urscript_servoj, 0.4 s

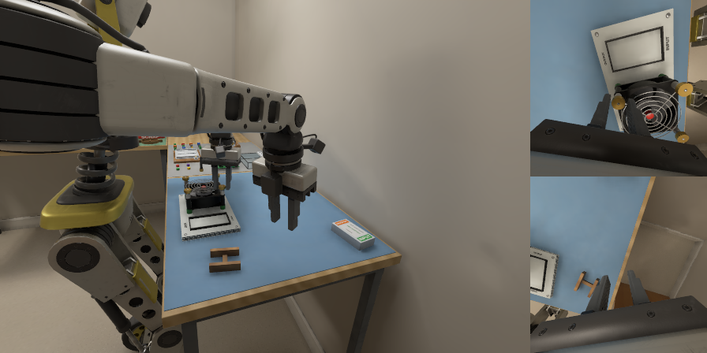R joints 116 83 -122 120 -91 74 5, 372 -349 152, 13 8 -99, 52 -85 0, 31. L joints 89 10 -104 112 -97 78 -12, 303 -24 97, 0 1 -100, -91 42 0, 28. Torso joints 430. Base. Camera 190 -723 399, 32 88 -36, 94 -33 5
servoj([2.0234, 1.4492, -2.1372, 2.0894, -1.5949, 1.2942, 0.0826]) # right
rq_move(182) # right
servoj([1.5473, 0.1679, -1.8131, 1.9504, -1.6846, 1.3575, -0.2057]) # left
rq_move(189) # left
set_torso([0.430])
set_base([0.000, 0.000, 0.0000])

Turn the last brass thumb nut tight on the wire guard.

servoj([1.5017, 0.1810, -1.7720, 1.9489, -1.7088, 1.3997, 0.6912]) # left
set_base([0.000, 0.000, 0.0002])
